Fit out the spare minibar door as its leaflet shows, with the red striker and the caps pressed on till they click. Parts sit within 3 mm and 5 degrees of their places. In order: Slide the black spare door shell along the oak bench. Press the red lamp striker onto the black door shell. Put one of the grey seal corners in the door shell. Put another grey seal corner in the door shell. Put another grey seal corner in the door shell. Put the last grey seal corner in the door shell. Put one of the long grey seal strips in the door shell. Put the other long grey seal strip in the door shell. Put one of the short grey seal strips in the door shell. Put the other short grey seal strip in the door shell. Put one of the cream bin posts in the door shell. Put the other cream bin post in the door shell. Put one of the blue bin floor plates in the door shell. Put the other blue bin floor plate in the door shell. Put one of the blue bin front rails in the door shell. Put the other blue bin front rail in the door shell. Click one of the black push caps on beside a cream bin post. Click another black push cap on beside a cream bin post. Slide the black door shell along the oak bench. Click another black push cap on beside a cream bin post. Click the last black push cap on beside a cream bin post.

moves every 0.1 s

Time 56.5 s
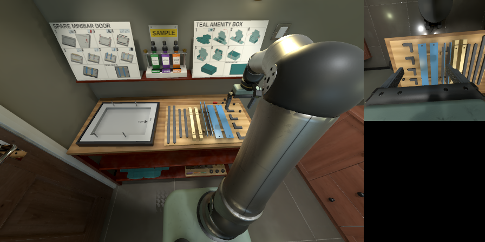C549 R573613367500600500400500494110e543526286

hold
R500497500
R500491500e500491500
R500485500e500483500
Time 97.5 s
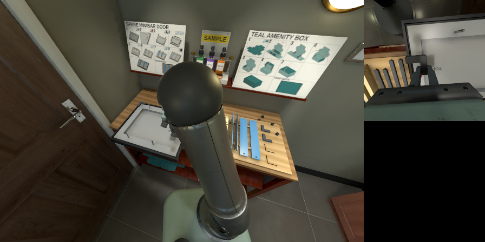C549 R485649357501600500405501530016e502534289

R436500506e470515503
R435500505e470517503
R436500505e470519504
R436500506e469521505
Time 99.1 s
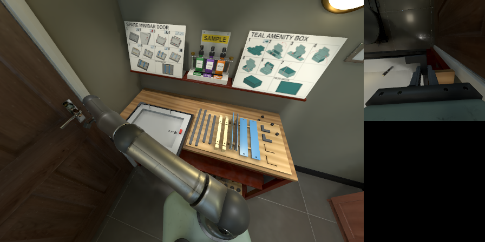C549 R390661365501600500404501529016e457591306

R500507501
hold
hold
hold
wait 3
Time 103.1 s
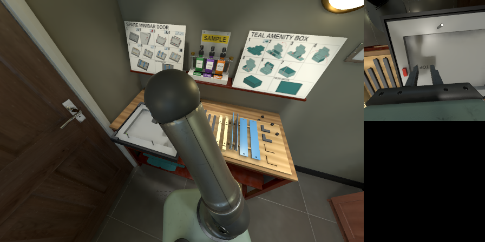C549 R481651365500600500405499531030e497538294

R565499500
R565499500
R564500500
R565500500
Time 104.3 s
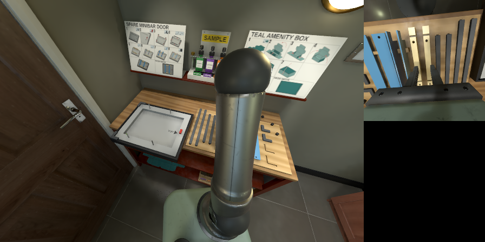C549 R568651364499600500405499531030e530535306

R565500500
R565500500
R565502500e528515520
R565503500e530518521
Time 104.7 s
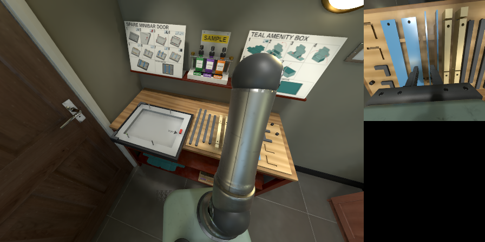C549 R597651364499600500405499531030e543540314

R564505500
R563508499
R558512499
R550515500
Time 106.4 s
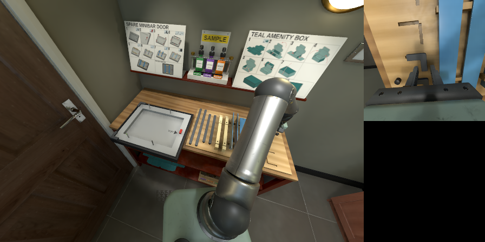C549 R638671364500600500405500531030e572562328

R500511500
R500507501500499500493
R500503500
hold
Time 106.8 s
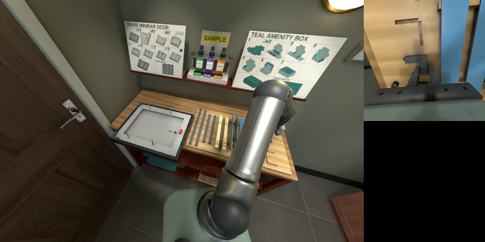C549 R638674364500600500405500530023e572564330

hold
R500500500500500500477
hold
hold
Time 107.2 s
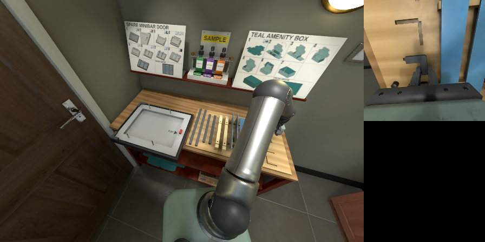C549 R638674364500600500405500530017e572564330

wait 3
R500499500
R500494500
R500487500
R496478501500498500500
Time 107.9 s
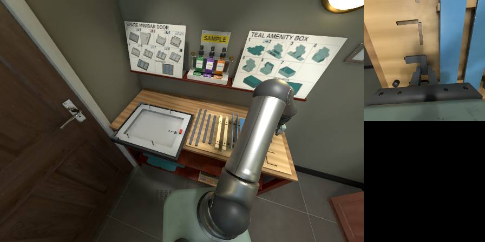C549 R637672364500600500405500530016e571562329

R490473503500495500500
R475471507500487500500
R462473512500478500500
R456480513499473500500
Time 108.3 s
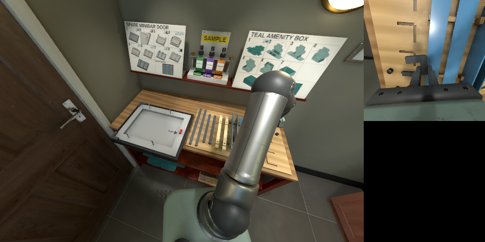C549 R627659367500600501401500511016e563553324

R456487513499471500500
R458491513500470500500
R460493512500470500500
R462495512500470500500e484491493
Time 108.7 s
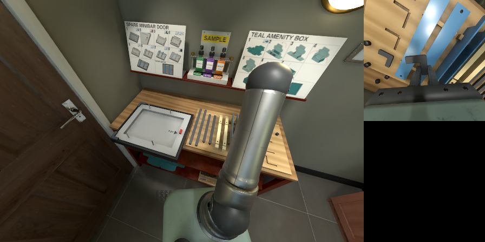C549 R608655373500600500406500465016e555546319

R463497512500470500500
R463498511500470500500
R465498510500470500500
R465498510500470500500
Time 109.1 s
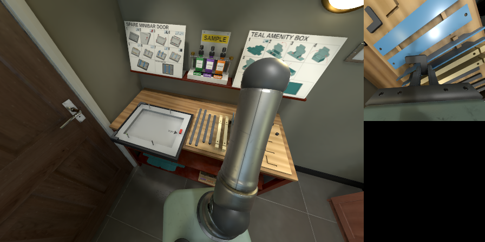C549 R592653378500600500432500426016e550543317

R466499510500471501500
R466499510500471501500
R466500511500470500500
R466500511500470500500
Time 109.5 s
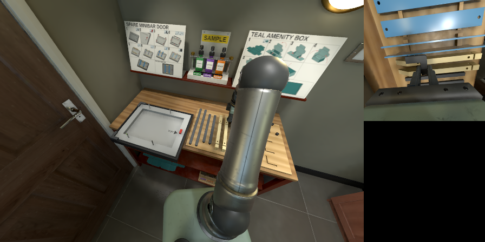C549 R576653383500600500473500404016e547541315

R466500510500471500500
R466500510500471500500
R465500511500470500500e490501503
R465500511500470500500
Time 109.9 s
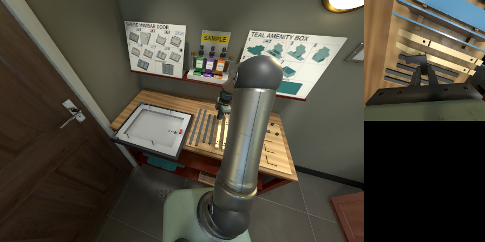C549 R561653387500600500519500402016e543541316

R464501510500471500500
R463502511500471500500
R462503512500470500500
R460504512501470500500
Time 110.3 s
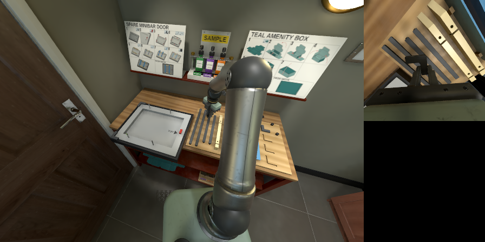C549 R544654392500600500561499421016e540543319

R459504513501471500500
R460506512500473500500
R462509511500476501500
R467512510500481501500
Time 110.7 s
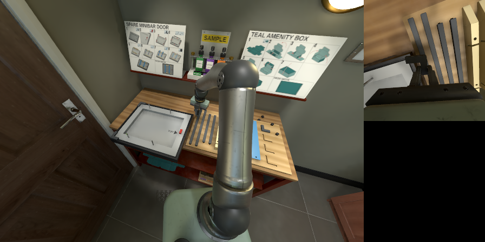C549 R526657398500600500588500453016e536547324

R474514508500486500500
R484514505501492500500
R492511502501497500500
R498506501500499500500
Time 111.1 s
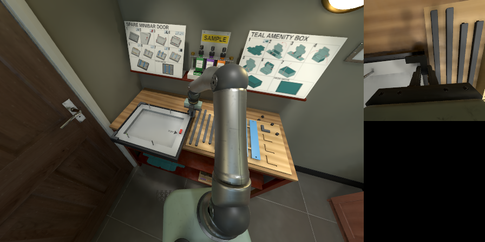C549 R518662400500600501594500466016e534551328

hold
hold
R500500499
hold
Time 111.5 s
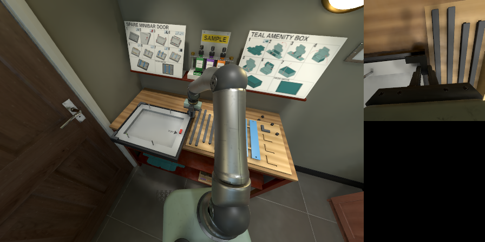C549 R518663400500600500594500466016e534551328

R500500500
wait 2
R497504501500498500500
R495508502500497500500
R496507502
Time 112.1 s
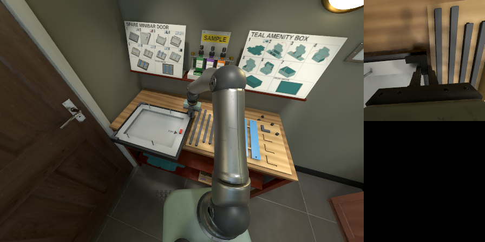C549 R518664400500600500595500468016e533553329

R498503501
hold
R500502500
R500504500
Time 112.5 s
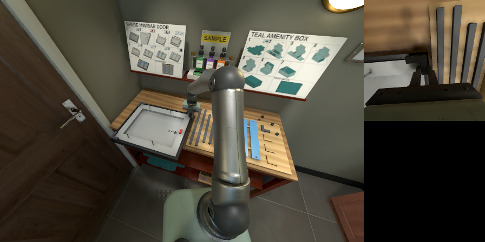C549 R517666401500600500595500469016e533553330

R500504500
R500503500
R500503500
hold
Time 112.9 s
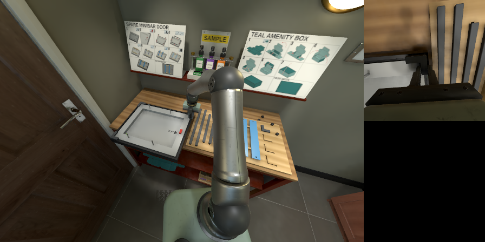C549 R517668401500600500595500469016e533554331

hold
R500501500500500500510
R500501500500500500509
hold
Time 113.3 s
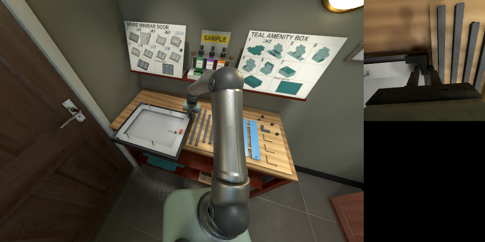C549 R517668401500600500595500469025e533554331

hold
R501498500
R503488499e498494494
R508478498500502500500
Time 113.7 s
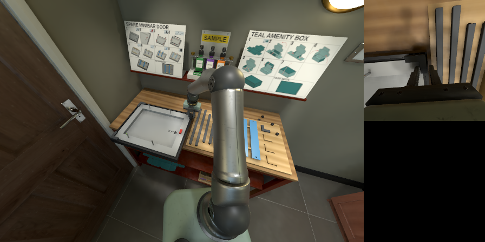C549 R517666401500600500595500469025e533553329

R526476495500507500500
R547480491500512500500
R558486489500516500500
R561491488500519500505
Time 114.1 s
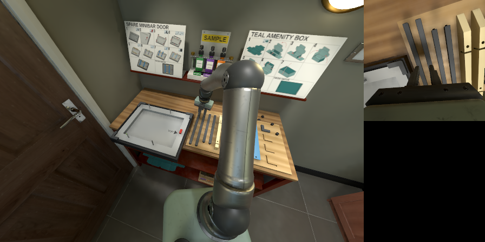C549 R539656397500600501586500450025e540546323

R564494487500521500500
R564496486499523500500
R564497487499524500500
R564499488500524500500e517500496
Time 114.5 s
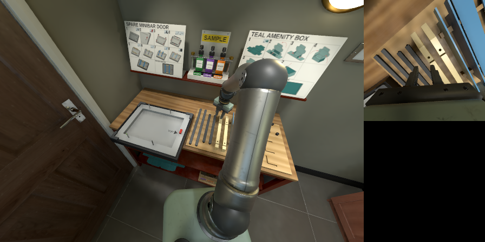C549 R567655391500600500563500422030e550544318

R564499488500525500500
R564500487500525500500
R565500487500525500500
R564500487500525500500
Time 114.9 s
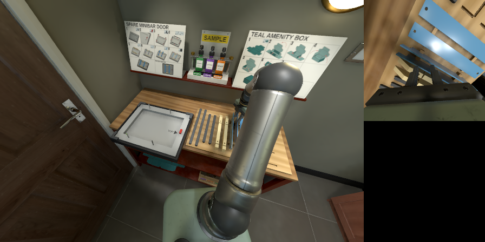C549 R596654385499600500529500404030e559546318

R563501487500525499500
R564502487500524499500
R563503488500522500500
R564505488500521500500e527520507
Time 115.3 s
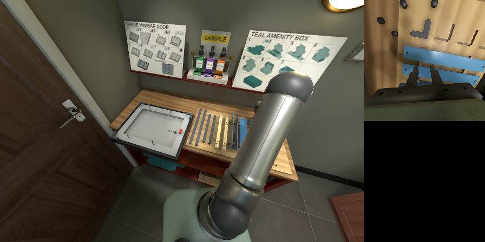C549 R625656379500600500492500400030e571552319

R558508488500518500500
R550510490500515500500
R541513492500511499500
R531515494500507499500
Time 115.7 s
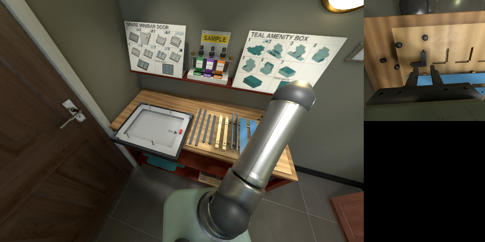C549 R645661375500600500472500404030e583562321

R518514496500504500500
R508512498500502500500
R502507500
hold
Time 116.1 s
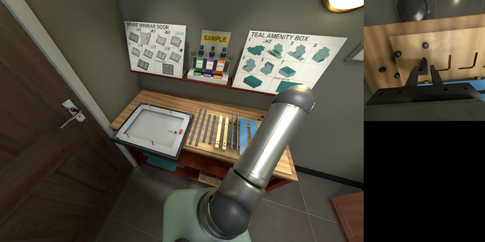C549 R649665374500600500469500405030e587567322

hold
hold
hold
R500509500
R499517500
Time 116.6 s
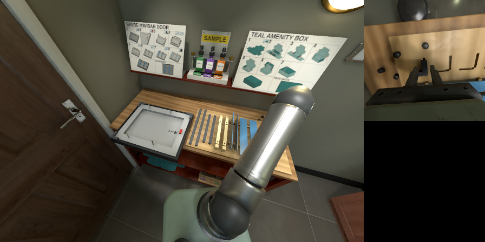C549 R649668374500600500469500405030e587567323

R499519500
R500515500
R500512500
R500507500500500500493
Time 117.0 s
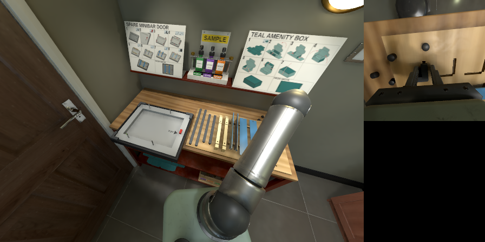C549 R649674374500600500469500405029e588570324

R500503500
hold
hold
R500500500501500500477
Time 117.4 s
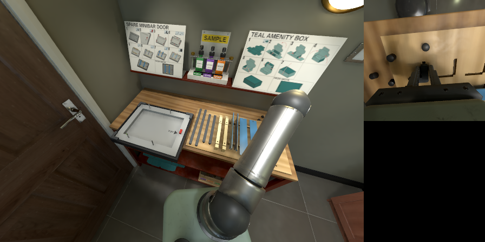C549 R649674374500600500469500405023e588571324

hold
hold
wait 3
R500499500
R500494500
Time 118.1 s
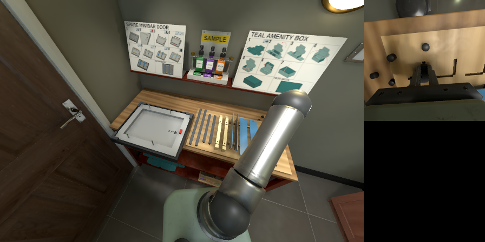C549 R649674374500600500469500405016e588570324

R499487500
R496479499500499500500
R490473497499497500500
R474471493499494500500e477470491
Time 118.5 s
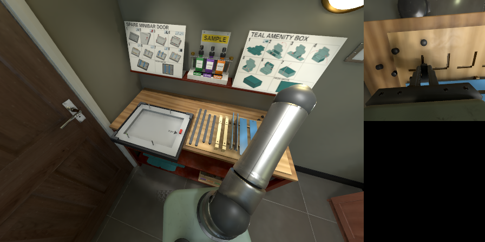C549 R645664373500600500473500404016e585565322

R458472488500491500500e468461486
R446477485500488500500
R442484483499486500500
R440490483499484500500
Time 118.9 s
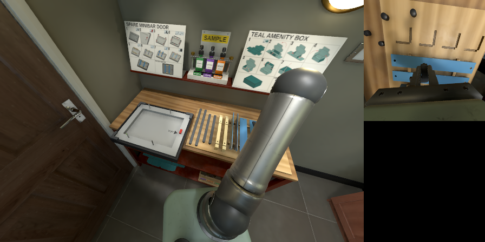C549 R621655366501600500492500400016e571547314

R439493483500482501500
R439495483500481501500
R438497483499481500500
R438499483499481500500
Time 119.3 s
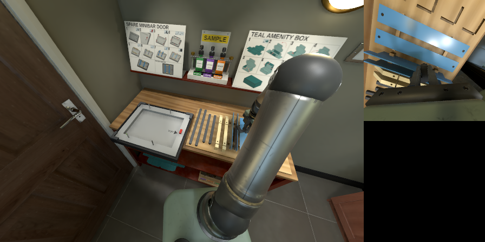C549 R594653359501600500521500402016e558535303

R439500483500480500500
R439500483500479501500
R438499482499479501500
R439500482499480500500
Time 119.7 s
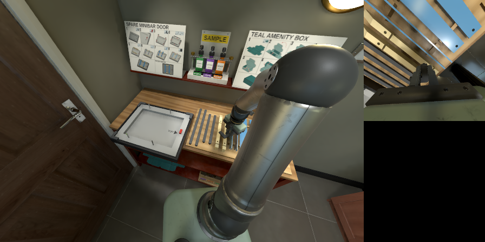C549 R566653351501600500551500414016e548529293

R439500483500480500500
R439500483500480501500
R438500483500480501500
R438501483500481501500
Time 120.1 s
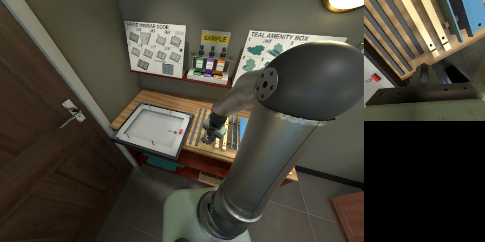C549 R539653343501600501575500434016e540526285

R439502483500482501500
R440503483499483500500
R440505484499484500500
R445507485500486501500
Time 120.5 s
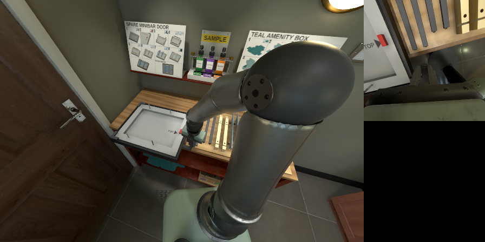C549 R515654336501600500588499453016e533525283

R452510486500489501500
R462513489500492501500
R471515493500494501500
R483513496e488505513
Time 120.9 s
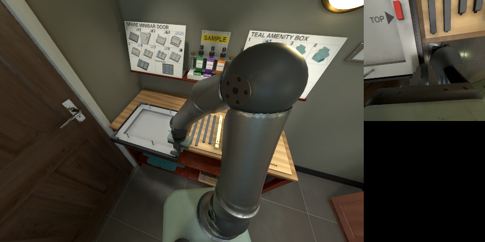C549 R497661331500600500594500466016e528527289

R492511498500499500500
R498506499500499500500
R500502500
hold
hold
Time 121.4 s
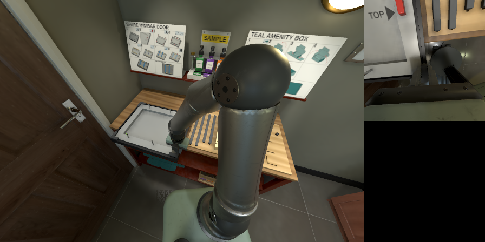C549 R495663331500600500594500467016e525528291

hold
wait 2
R498504501500499500500
R496508502500498500500
R496507501
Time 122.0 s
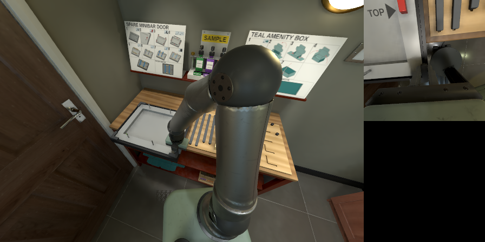C549 R494665331500600500595500468016e524529293

R499503500
R500502500
R500502501
R500503500
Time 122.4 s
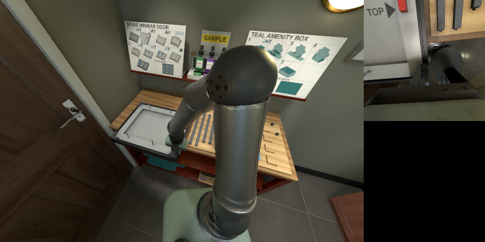C549 R494666331500600500595500468016e524530295

R500504500
R500504500
R500503500
hold
hold
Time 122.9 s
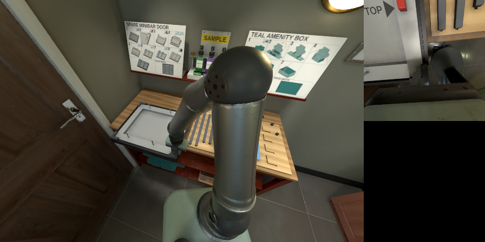C549 R494668331500600500595500468016e523531296

R500500500
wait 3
R500500500500500500510
R500500500500500500509
hold
hold
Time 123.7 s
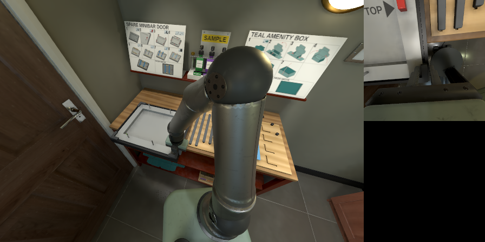C549 R494668331500600500595500468025e523531296

R500497501
R502488503
R507483512
R515488530
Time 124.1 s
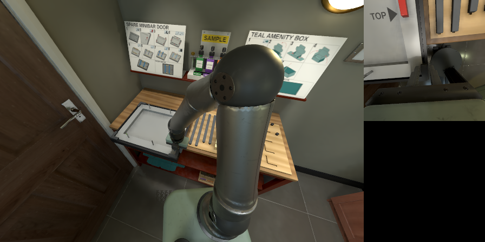C549 R496663334500600501595500468025e525529294

R522495546500499500504
R526498554
R527499556
R528500556
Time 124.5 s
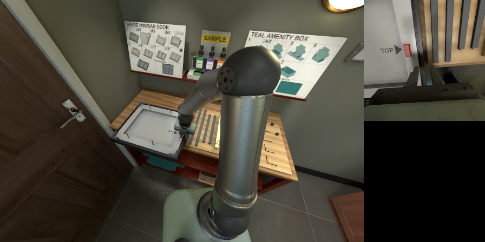C549 R505662353500600500595500469029e531533304

R528501556
R528501556
R528501557
R528501556e510523530
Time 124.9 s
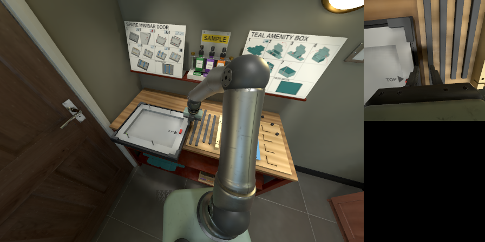C549 R519662382500600500595500469029e538542318

R526502554
R523502548
R521503542
R517503535
